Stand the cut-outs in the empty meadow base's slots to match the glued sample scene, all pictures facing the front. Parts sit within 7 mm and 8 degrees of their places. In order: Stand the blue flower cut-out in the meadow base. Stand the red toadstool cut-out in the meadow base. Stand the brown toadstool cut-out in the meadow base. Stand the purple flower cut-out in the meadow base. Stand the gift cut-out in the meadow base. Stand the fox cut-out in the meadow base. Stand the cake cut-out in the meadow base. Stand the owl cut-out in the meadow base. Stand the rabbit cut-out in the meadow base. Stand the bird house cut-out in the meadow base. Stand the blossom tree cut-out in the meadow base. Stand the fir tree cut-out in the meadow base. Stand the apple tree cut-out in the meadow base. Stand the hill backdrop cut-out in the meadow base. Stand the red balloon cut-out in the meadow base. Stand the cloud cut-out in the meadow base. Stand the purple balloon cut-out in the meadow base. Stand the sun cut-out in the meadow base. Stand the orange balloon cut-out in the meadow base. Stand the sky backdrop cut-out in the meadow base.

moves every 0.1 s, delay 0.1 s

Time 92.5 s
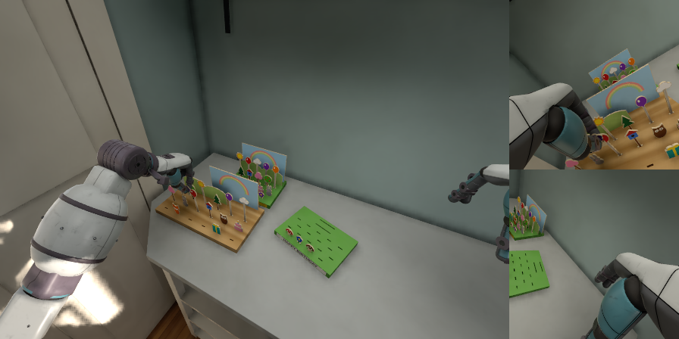C538 R608587325501600500514500599119t521486652i530630654m506630655e665540200 L442625393506599515459516410000t521450653i525432655m509445579e382631275 E507537

L551508479499503500500
L552508479499504500500
L552508480
L552508480500503500500
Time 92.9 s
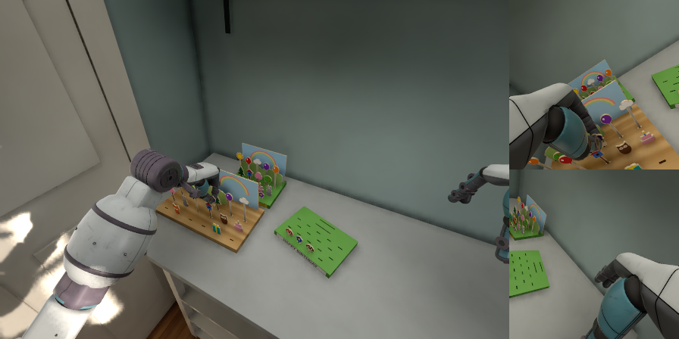C538 R608587325501600500514500599119t521486652i530630654m506630655e665539201 L463629385506599514455515412000t521450653i525432655m509445579e392637275 E507537

L551508480500503500500
L551508479499504500500
L551508480499504500500
L551508480500503500500
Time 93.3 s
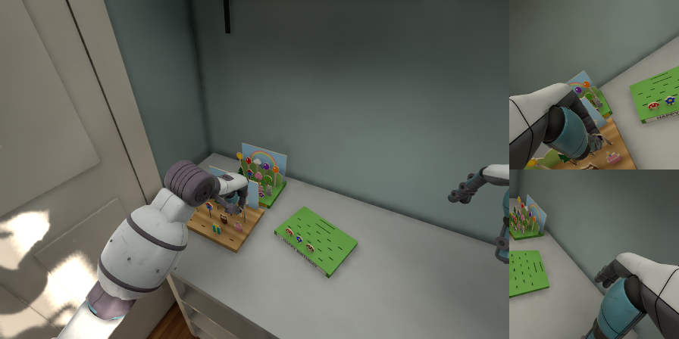C538 R608587325501600500514500599119t521486652i530630654m506630655e665539201 L485632376506599513451514414000t521450653i525432655m509445579e403642275 E507537

L552507480500503500500
L552507479499503500500
L551508479499503500500
L551509479500503500500
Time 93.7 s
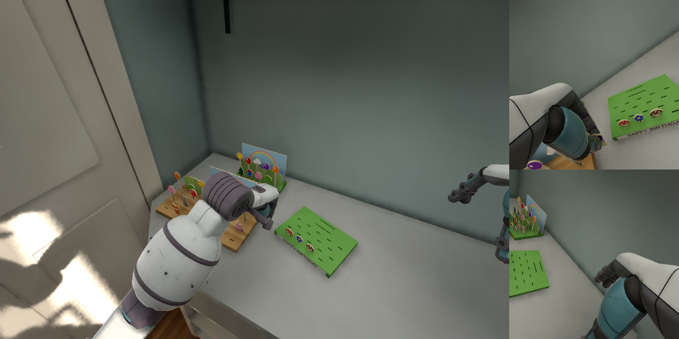C538 R608587325501600500514500599119t521486652i530630654m506630655e665539201 L506635368506599512447514416000t521450653i525432655m509445579e416645276 E507537

L551508480500504500500
L551507480499504500500e521498510
L550508480499503500500e509491520
L546509482500503500500e505489522
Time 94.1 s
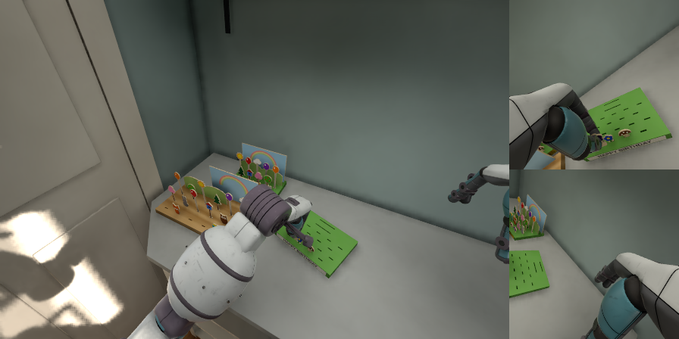C538 R608587325501600500514500599119t521486652i530630654m506630655e665539201 L528639359506599511443512419000t521450653i525432655m509445579e428647277 E507537

L537515485e499489519
L526519489499502499500e497492512
L513520495e496498502
L504517498
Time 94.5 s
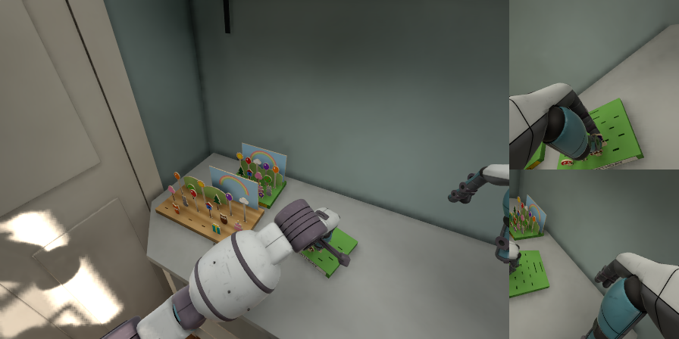C538 R608587325501600500514500599119t521486652i530630654m506630655e665539201 L544645352506599511441512420000t521450653i525432655m509445579e429642285 E507537

L500510500
hold
hold
hold
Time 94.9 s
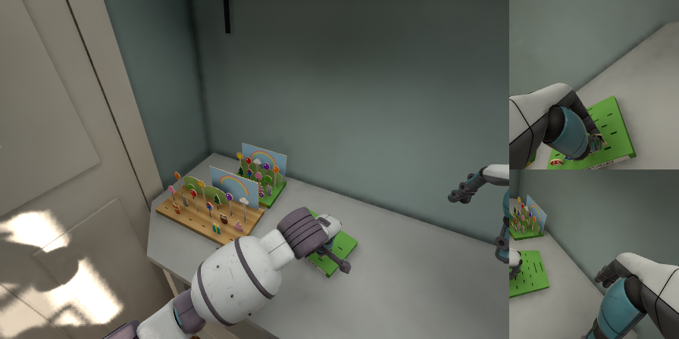C538 R608587325501600500514500599119t521486652i530630654m506630655e665540201 L545649352507599510440512421000t521450653i525432655m509445579e429643284 E507537

L500502499501499500500
L499504498502498500500
L499506497502497500500
L498506499
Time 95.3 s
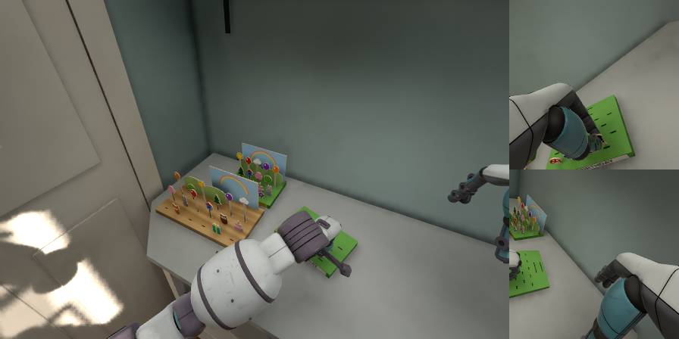C538 R608587325500600500514500599119t521486652i530630654m506630655e665540200 L545651351507599512442513420000t521450653i525432655m509445579e428644282 E507537

L499505500501499500500
hold
hold
hold
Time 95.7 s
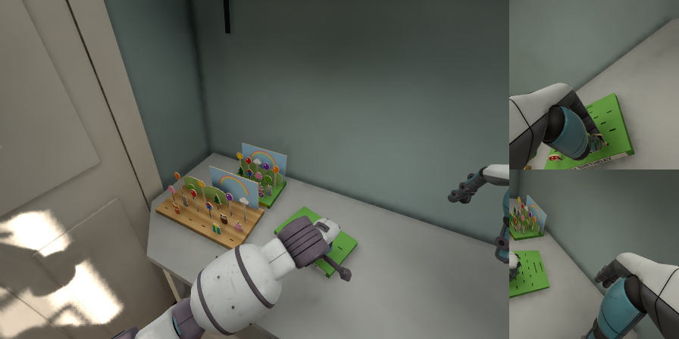C538 R608587325501600500514500599119t521486652i530630654m506630655e665540200 L545652351507599513443514419000t521450653i525432655m509445579e428645281 E507537

Lt503489496
hold
L501502500
L501503501
L501503501
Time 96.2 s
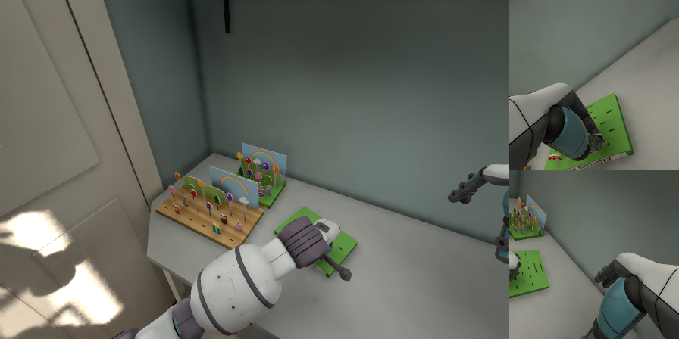C538 R608587325501600500514500599119t521486652i530630654m506630655e665540201 L545653351507599513443514419000t522450653i525432655m509445579e428645281 E507537

L501504500
L501505499500499500500
L500506499
L500505500
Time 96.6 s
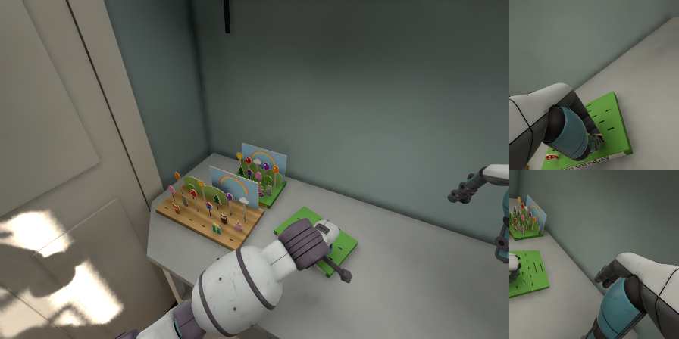C538 R608587325501600500514500599119t521486652i530630654m506630655e665540201 L545654351507599513444514419000t522450653i525432655m509445579e428645280 E507537

L500505500
L500503500
hold
hold
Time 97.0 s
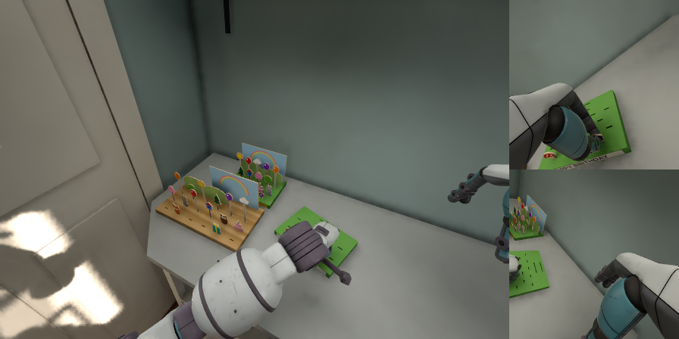C538 R608587325501600500514500599119t521486652i530630654m506630655e665540200 L545656351507599513444514419000t522450653i525432655m509445579e428646279 E507537

Lt502494498i501506498
Lt500499500i500501500
Lt500501500i500499500
hold
L500501500t500501500i500499500
hold
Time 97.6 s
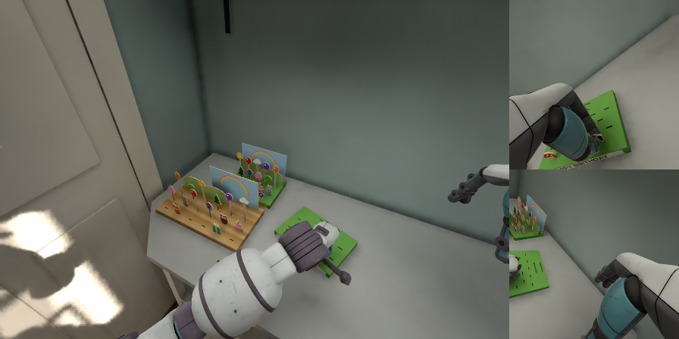C538 R608587325501600500514500599119t521486652i530630654m506630655e665540201 L545656351506599513444514419000t521452653i525431655m509445579e428646279 E507537

Lt500505500i499496500
Lt500506500i499494500m500501506
Lm500501505
Li499498500m500501510
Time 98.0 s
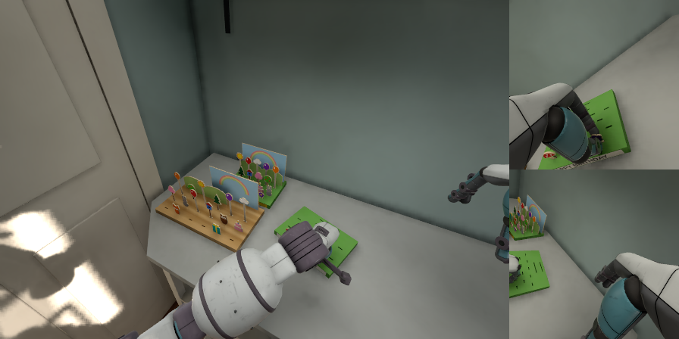C538 R608587325501600500514500599119t521486652i530630654m506630655e665540201 L545656351506599513444514419000t521454653i524429655m509445579e428646279 E507537

hold
Li500501500m500499505
Lm500500503
Lm500500503
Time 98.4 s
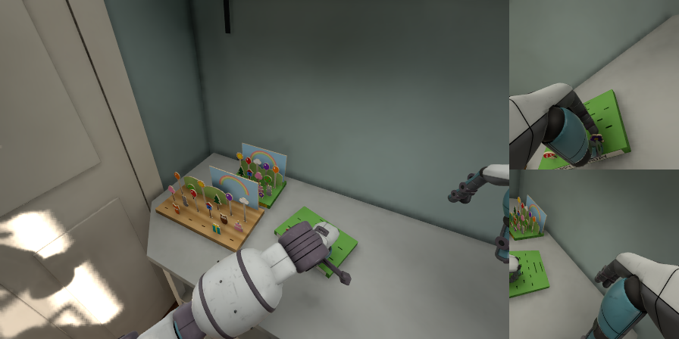C538 R608587325501600500514500599119t521486652i530630654m506630655e665540201 L545656351506599513444514419002t521458653i524425655m509446589e428646279 E507537

L500497500m500500503
L500491500
L497484501
L491480503
